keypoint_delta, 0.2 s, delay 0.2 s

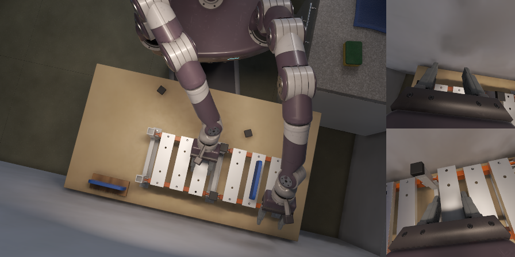R 27 1356 30, -14 77 -63, -97 1 23, 49. L 249 1253 -145, -16 72 -67, -97 -1 22, 59. Base. Camera 1522, 0 99 13, 100 0 0

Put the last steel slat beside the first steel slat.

R500510501490499501509499497 L500500500 B500500500
